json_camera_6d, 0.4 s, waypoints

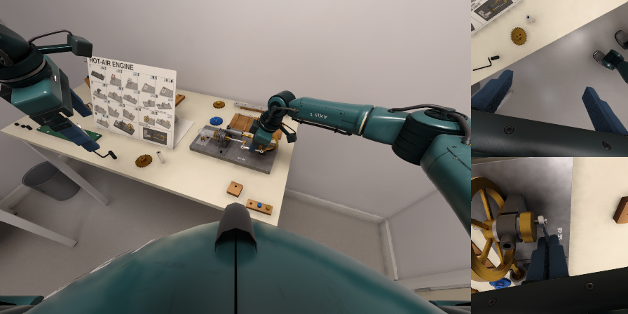R 62 -33 657, -32 54 78, -25 75 -62, 3. L -308 -62 373, 1 50 87, 49 75 -44, 95. Base. Head 0 50. Camera 560, 0 -64 -77
{"right": {"position": [0.062, -0.033, 0.657], "rotation": [0.915, 0.390, 0.101, -0.250, 0.745, -0.618], "gripper": 0.003}, "left": {"position": [-0.308, -0.062, 0.373], "rotation": [0.870, -0.429, 0.243, 0.493, 0.751, -0.439], "gripper": 0.095}, "base": [0.000, 0.000, 0.000], "head": [0.001, 0.874]}

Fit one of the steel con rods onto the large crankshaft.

{"right": {"position": [0.063, -0.035, 0.657], "rotation": [0.898, 0.431, 0.090, -0.297, 0.744, -0.598], "gripper": 0.000}, "left": {"position": [-0.308, -0.062, 0.373], "rotation": [0.870, -0.429, 0.243, 0.493, 0.751, -0.439], "gripper": 0.095}, "base": [0.000, 0.000, 0.000], "head": [0.002, 0.874]}
